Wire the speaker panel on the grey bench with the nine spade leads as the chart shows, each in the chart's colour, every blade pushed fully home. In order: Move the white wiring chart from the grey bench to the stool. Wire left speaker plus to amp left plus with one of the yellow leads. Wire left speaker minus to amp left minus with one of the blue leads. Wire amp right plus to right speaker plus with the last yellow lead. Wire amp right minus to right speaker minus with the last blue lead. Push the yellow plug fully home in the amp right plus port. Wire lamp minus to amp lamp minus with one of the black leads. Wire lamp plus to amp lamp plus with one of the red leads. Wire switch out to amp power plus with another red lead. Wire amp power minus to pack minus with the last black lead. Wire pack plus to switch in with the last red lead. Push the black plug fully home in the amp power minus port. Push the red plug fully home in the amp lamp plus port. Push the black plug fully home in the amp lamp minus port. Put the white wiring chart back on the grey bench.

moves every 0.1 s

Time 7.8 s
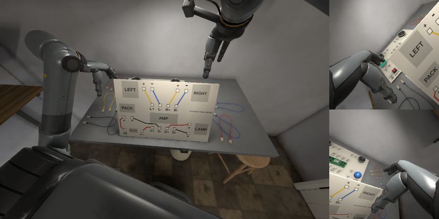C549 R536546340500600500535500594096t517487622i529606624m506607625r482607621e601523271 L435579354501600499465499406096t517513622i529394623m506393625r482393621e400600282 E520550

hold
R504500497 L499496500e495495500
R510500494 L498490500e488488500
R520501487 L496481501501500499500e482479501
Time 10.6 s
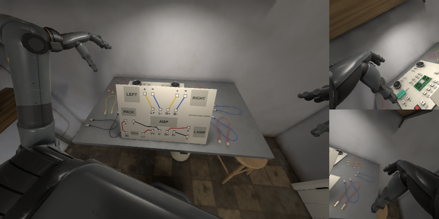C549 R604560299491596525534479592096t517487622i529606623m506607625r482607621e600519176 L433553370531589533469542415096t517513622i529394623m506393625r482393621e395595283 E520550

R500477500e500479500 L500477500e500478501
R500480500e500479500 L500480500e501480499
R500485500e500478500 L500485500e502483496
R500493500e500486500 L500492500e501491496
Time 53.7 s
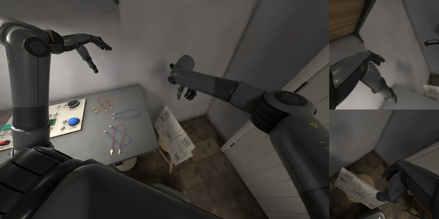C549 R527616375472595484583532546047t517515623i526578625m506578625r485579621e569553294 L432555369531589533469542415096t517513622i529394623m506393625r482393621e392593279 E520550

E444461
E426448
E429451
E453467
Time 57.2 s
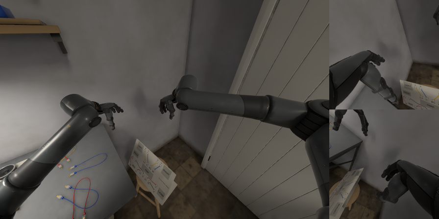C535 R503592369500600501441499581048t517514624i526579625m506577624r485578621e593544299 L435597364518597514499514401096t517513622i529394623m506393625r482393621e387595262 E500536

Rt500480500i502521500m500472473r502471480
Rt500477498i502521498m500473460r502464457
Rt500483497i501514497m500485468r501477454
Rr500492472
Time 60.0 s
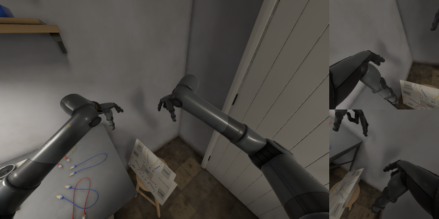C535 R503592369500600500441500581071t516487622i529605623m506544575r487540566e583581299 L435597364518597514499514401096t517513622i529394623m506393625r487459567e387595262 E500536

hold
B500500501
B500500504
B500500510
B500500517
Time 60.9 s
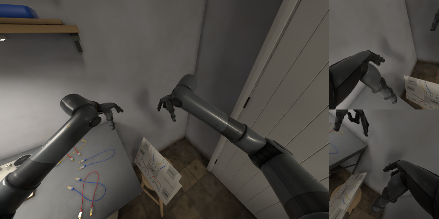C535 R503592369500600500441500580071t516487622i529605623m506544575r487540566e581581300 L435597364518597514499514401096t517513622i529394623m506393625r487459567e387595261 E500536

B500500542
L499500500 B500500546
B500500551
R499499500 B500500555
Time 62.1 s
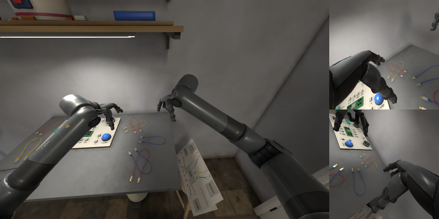C535 R503592369500600500441500580071t516487622i529605623m506544575r487540566e582581299 L435597364518597514499514401096t517513622i529394623m506393625r487459567e387595262 E500536

B500500584
B500500585
B500500587
B500500587
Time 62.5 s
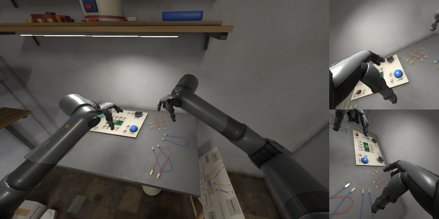C535 R503592369500600500441500580071t516487622i529605623m506544575r487540566e582581299 L435597364518597514499514401096t517513622i529394623m506393625r487459567e387595262 E500536

B500500588
R499499499 B500500587
B500500588
B500500587
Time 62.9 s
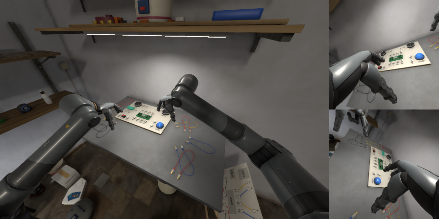C535 R502592369500600500441500580071t516487622i529605623m506544575r487540566e579581302 L435597364518597514499514401096t517513622i529394623m506393625r487459567e386595258 E500536

B500500586
R501500500 B500500585
B500500583
B500500581
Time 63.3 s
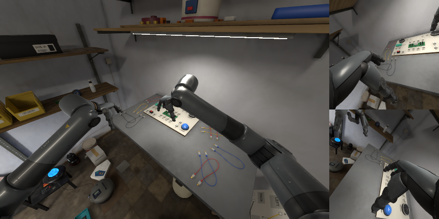C535 R502592369500600500440500580071t516487622i529605623m506544575r487540566e580581302 L435597364518597514499514401096t517513622i529394623m506393625r487459567e386595258 E500536

B500500579
B500500576
B500500573
B500500570
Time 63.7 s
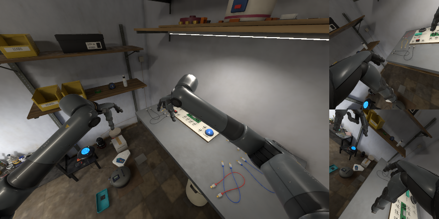C535 R503592369500600500441500580071t516487622i529605623m506544575r487540566e582581299 L435597364518597514499514401096t517513622i529394623m506393625r487459567e387595262 E500536

B500500567
B500500562
B500500558
L501500500 B500500554
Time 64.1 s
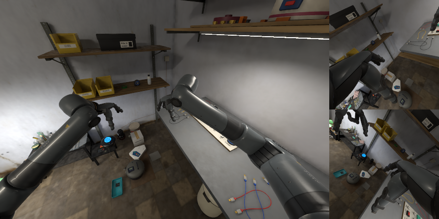C535 R503592369500600500441500580071t516487622i529605623m506544575r487540566e582581299 L435597364518597514499514401096t517513622i529394623m506393625r487459567e387595262 E500536

B500500549
R501500500 B500500544
L501499500 B500500539
B500500535
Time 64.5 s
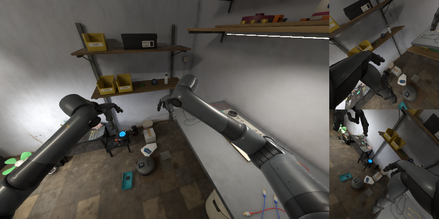C535 R503592369500600500441500580071t516487622i529605623m506544575r487540566e582581299 L435597364518597514499514401096t517513622i529394623m506393625r487459567e387595262 E500536

R502499499 B500500530
B500500525
R501500500 L501500500 B500500519
B500500514
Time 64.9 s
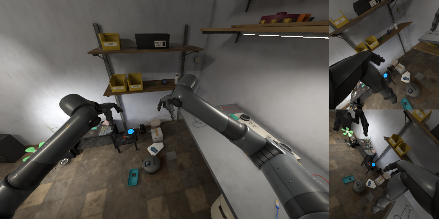C535 R503592369500600500441500580071t516487622i529605623m506544575r487540566e583581299 L435597364518597514499514401096t517513622i529394623m506393625r487459567e387595262 E500536

R501500500 L501500501 B500500508
hold
L501500500 B505500496
B514500489
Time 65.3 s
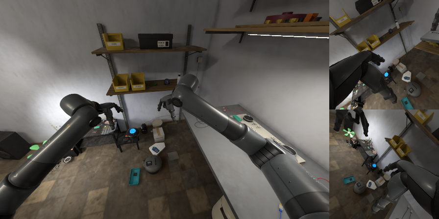C535 R503592369500600500441500580071t516487622i529605623m506544575r487540566e583581300 L435597364518597514499514401096t517513622i529394623m506393625r487459567e387595263 E500536

B525500481
B534499474
R502503505 B542499467
L502501503 B548498463
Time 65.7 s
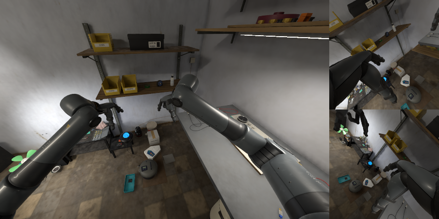C535 R503592369500600500441500580071t516487622i529605623m506544575r487540566e583581299 L436597364518597514499514401096t517513622i529394623m506393625r487459567e388595262 E500536

R502500500500501500500 B555498460
B560498457
B564497455
B565497451
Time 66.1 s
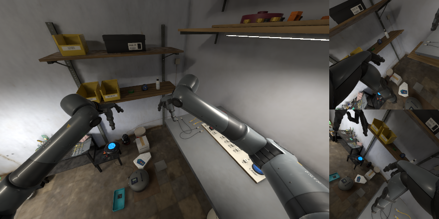C535 R503591369500600501441500581071t516487622i529605623m506544575r487540566e585581302 L436596364518597514499515401096t517513622i529394623m506393625r487459567e389595269 E500536

L502501502 B565497452
B565497454
B562497455
B558497458
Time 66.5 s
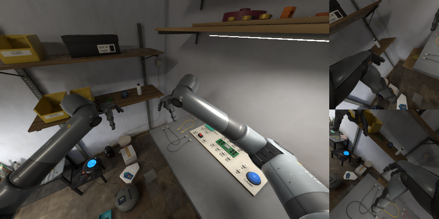C535 R503592369500600500441500581071t516487622i529605623m506544575r487540566e583581299 L436597364518597514499514401096t517513622i529394623m506393625r487459567e387595262 E500536

B554498463
B548498468
L499499498 B539499472
B530499478
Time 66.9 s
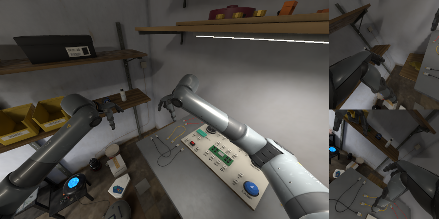C535 R503592369500600500441500581071t516487622i529605623m506544575r487540566e584581299 L436597364518597514499514401096t517513622i529394623m506393625r487459567e388595264 E500536

B522499485
R498498496 L499498496 B512500492
hold
hold
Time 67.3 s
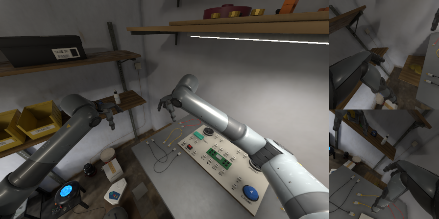C535 R503592369500600500441500581071t516487622i529605623m506544575r487540566e582581298 L435597364518598514499514401096t517513622i529394623m506393625r487459567e387595261 E500536

hold
hold
R501500502500499500500
hold
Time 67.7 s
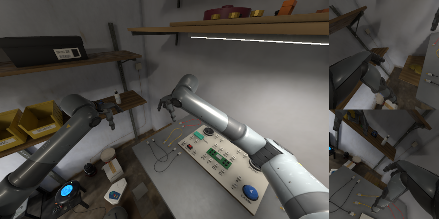C535 R503592369500600500441500581071t516487622i529605623m506544575r487540566e582581299 L435597364518597514499514401096t517513622i529394623m506393625r487459567e387595262 E500536

hold
hold
R500506499t500502501i499494502
R500515500t501507502i499487502
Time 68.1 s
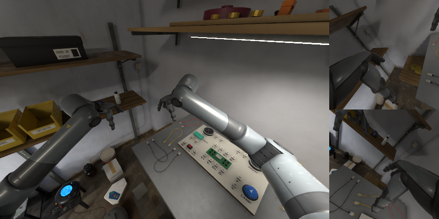C535 R503592369500600501441500580071t516487622i529605623m506544575r487540566e583581299 L435597364518597514499514401096t517513622i529394623m506393625r487459567e387595262 E500536

R500528501t500511502i498484499
R500539501t500511501i499488497
R501549501t500511498i499490490
R501554501500499500500t500510493i499489486
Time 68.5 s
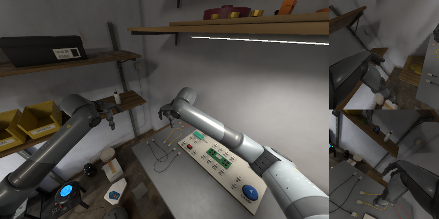C535 R503608369500600500441500580047t517501624i527585621m506544575r487540566e583588295 L435597364518597514499514401096t517513622i529394623m506393625r487459567e387595262 E500536

R500556501t500511487i499490488
R499555502t500511486i499490494
R499551501t500510490i499491498 L499500500
R500544500t500511496i499495500
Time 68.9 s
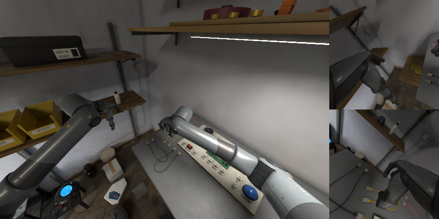C535 R503630370501600500440501580028t517514610i526573609m506544575r487540566e582597290 L435597364518597514499514401096t517513622i529394623m506393625r487459567e387595262 E500536

R501536500t500510499i499495500
R500527500t500504500
R500518499
R500511500t500501500
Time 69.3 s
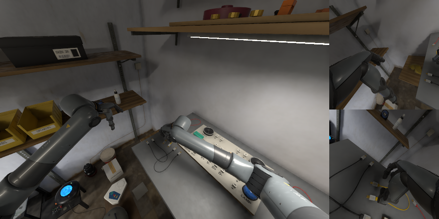C535 R503645370501600500440500580015t517523608i526566609m506544575r487540566e581601287 L435597364518597514499514401096t517513622i529394623m506393625r487459567e387595262 E500536

R500505500t500502500
R501501500t500499500 L501500500
Rt500501499i500497499m500500499
Rt500502500i500501500
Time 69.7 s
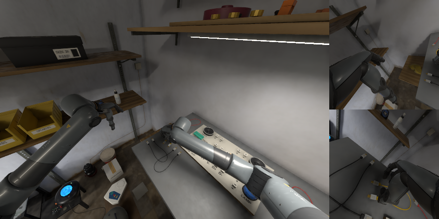C535 R503646370500600500440500580014t517524608i526565609m506544575r487540566e581601287 L435597364518597514499514401096t517513622i529394623m506393625r487459567e387595262 E500536

Rt500502500i500501500
hold
Rm500500501
R499502499
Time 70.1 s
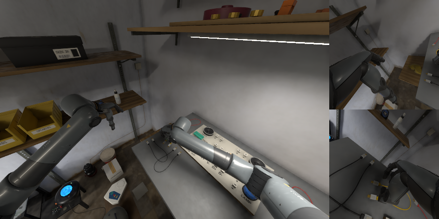C535 R503646370501600500440500580013t517526608i526566609m506544575r487540566e581601287 L435597364518597514499514401096t517513622i529394623m506393625r487459567e387595262 E500536

R498504498500500501500
R497504497
R497504497
R497504497
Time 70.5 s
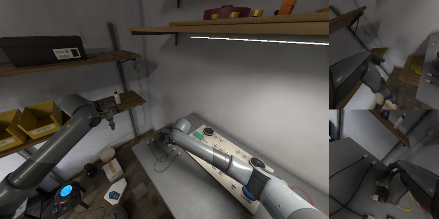C535 R502648369500600500440500580013t517526608i526566609m506544575r487540566e580602286 L435597364518597514499514401096t517513622i529394623m506393625r487459567e387595262 E500536

R497505497
R497504497
R497504497
R498504498
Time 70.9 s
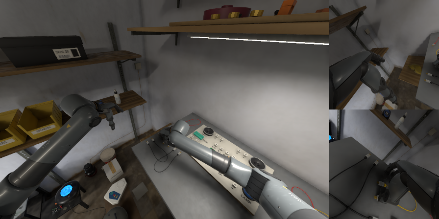C535 R501650368500600500440500580013t517526608i526566609m506544575r487540566e580603285 L435597364518597514499514401096t517513622i529394623m506393625r487459567e387595262 E500536

R499504499
R500504500
R500505500
R500505500
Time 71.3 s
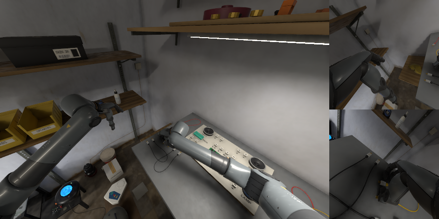C535 R501652368500600500440500580012t517526608i526566609m506544575r487540566e579604285 L435597364518597514499514401096t517513622i529394623m506393625r487459567e387595262 E500536

R500505499
R500500500
hold
hold
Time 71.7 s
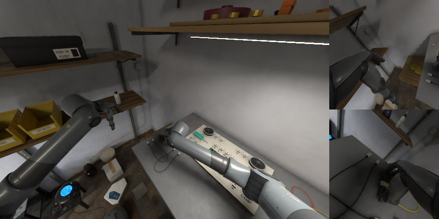C535 R501652368500600500440500580012t517526608i526566609m506544575r487540566e579604285 L435597364518597514499514401096t517513622i529394623m506393625r487459567e387595262 E500536

hold
hold
hold
Rt500505500i499495500
hold
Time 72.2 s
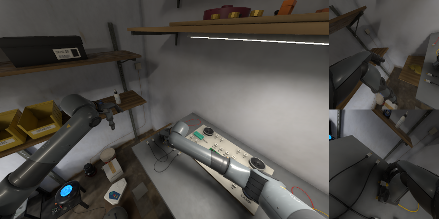C535 R501652368500600500440500580011t517527608i526565609m506544575r487540566e579604285 L435597364518597514499514401096t517513622i529394623m506393625r487459567e387595262 E500536

R500500499i499495500
Ri499495500
Rt500501500i499495500
Rt500501500i499495500
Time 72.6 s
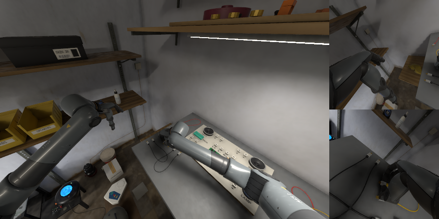C535 R501652368500600500440500580003t517531608i525558609m506544575r487540566e579604285 L435597364518597514499514401096t517513622i529394623m506393625r487459567e387595262 E500536

Rt500503500i499495500
Rt500504500i499495500
Rt500500499i500499499
Rt501502498i500497497m500500498r500500499
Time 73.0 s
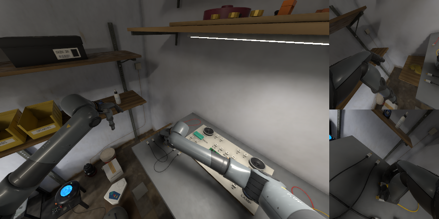C535 R501651368500600500440500580001t517532608i525555610m506544575r487540566e579604285 L435597364518597514499514401096t517513622i529394623m506393625r487459567e387595262 E500536

Rt501503498i500496497m500500497r500500497
R500501500t501505499m500500497
R500502500m500500497r500500497
Rm500500497r500500497
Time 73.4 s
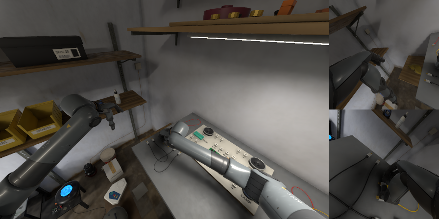C535 R501652368500600500440500580001t517532607i525555609m506544572r487540564e579604285 L435597364518597514499514401096t517513622i529394623m506393625r487459567e387595262 E500536

Rm500500497r500500497
hold
R500501500m500500497r500501498
hold
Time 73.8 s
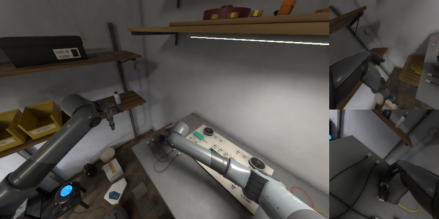C535 R501651368500600500440500580000t517533608i525555609m506544568r487541560e579604285 L435597364518597514499514401096t517513622i529394623m506393625r487459567e387595262 E500536

hold
R500499500m500501498r500501499 Lt500495502i499505501m500506500
R500496500 Lt500489502i499511501m500511500
R500490500500500501500 Lt500489502i499511501m500512500
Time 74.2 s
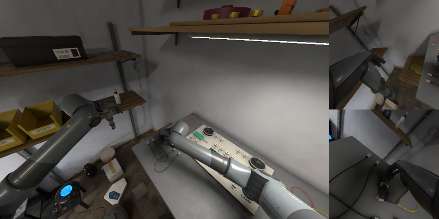C535 R501650368499600500440500580001t517533608i525555609m506545566r487542559e579604285 L435597364518597514499514401087t517505624i528403625m506401625r487459567e387595262 E500536

R499482498501499502500 Lt500490500i499512500m500512500
R498471495502496503500 Lt500490500i499512500m500512500
R496461493503494505500 Lt500490500i499511500m500512500
R494451491504492508500 Lt500489500i499511500m500512500
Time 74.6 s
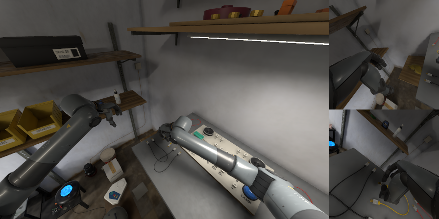C535 R499636366493600504435493576001t517533608i525555609m506545565r487542559e583602285 L435597364518597514499514401060t517493624i527417625m506416625r487459567e387595262 E500536

R492445488505489509500 Lt500490500i499512500m500512500
R492442487506488510500 Lt500491500i499512500m500512500
R492439487506488511500 Lt500491500i499506500m500505500
R491439486506488511500 L503504499501502498500t500491500i500504500m500505500
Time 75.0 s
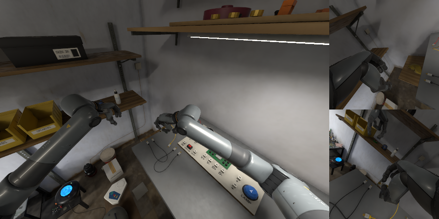C535 R495611360477597511426475562001t517533608i525555609m506545565r487542559e589597285 L436597364518597514499515401036t517481624i526429625m506428625r487459567e387595262 E500536

R491440486506488511500 L506510498502505495500t500492499i500506499m500505499r500500499
R491441487506488511500 L511518496503508491500t500500499i500501500m500502500r500501500
R490440486506488511500 L515525495504511488500t500498500i500501500m500501500
R489443484506488511500 L519532494506515485500i500498500m500499500r500500501
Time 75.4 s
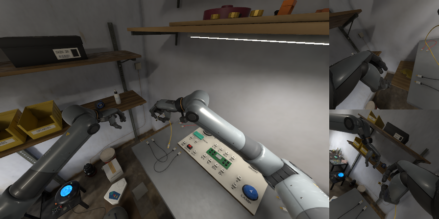C535 R490585354460590514421458545001t517533608i525555609m506545565r487542559e592592288 L442606362534593515487520403029t517477623i525432625m506431624r487460566e389601256 E500536

R486444481507487511500 L522537494507517482500
R484447479507487512500 L523538494507517481500
R482448477507487512500 L523539494506517481500
R483454478506488511500 L521536494505516483500
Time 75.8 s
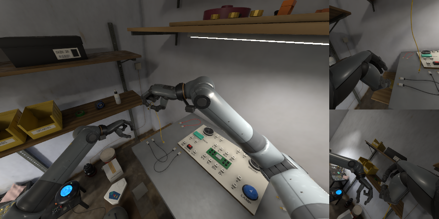C535 R482561345442580514423441524001t517533608i525555609m506545565r487542559e589588291 L453621360562578510471535411028t517475624i526431624m506431624r487460567e394609248 E500536

R485461481505490509500 L518530496505514486500
R490473486503493507500 L514522497504510490500
R493482491502495505500 L510514498502506493500
R497492495501497502500 L505506498
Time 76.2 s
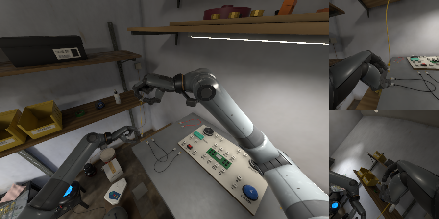C535 R478551340434574512427433514001t517533608i525555609m506545565r487542559e586587294 L459629358573568505465544417028t517475624i526431624m506431624r487460567e399613248 E500536

L501501499500501499500
L500500500
hold
hold
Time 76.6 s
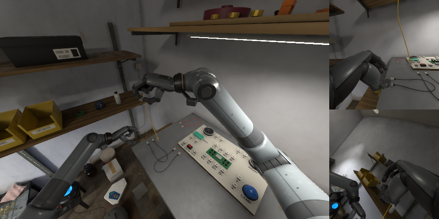C535 R478550340434574512427433514001t517533608i525555609m506545565r487542559e585587295 L459629358573568505465544417028t517475624i526431624m506431624r487460567e400613249 E500536

hold
hold
hold
hold
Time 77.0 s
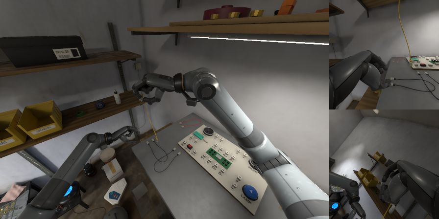C535 R478550340434574512427433514001t517533608i525555609m506545565r487542559e585587295 L459629358573568505465544417028t517475624i526431624m506431624r487460567e400613249 E500536

hold
hold
hold
hold
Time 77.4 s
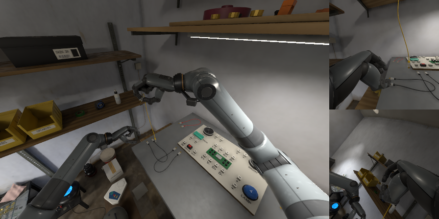C535 R478550340434574512427433514001t517533608i525555609m506545565r487542559e585587295 L459629358573568505465544417028t517475624i526431624m506431624r487460567e400613249 E500536

hold
hold
hold
hold
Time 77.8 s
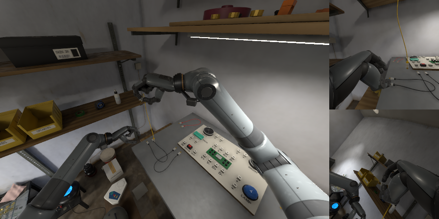C535 R478550340434574512427433514001t517533608i525555609m506545565r487542559e585587295 L459629358573568505465544417028t517475624i526431624m506431624r487460567e400613249 E500536

hold
hold
hold
hold
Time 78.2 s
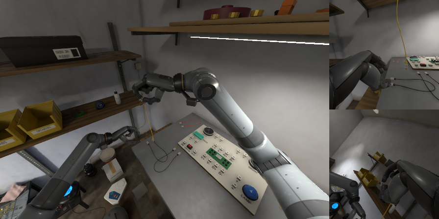C535 R478550340434574512427433514001t517533608i525555609m506545565r487542559e585587295 L459629358573568505465544417028t517475624i526431624m506431624r487460567e400613249 E500536

hold
hold
hold
hold
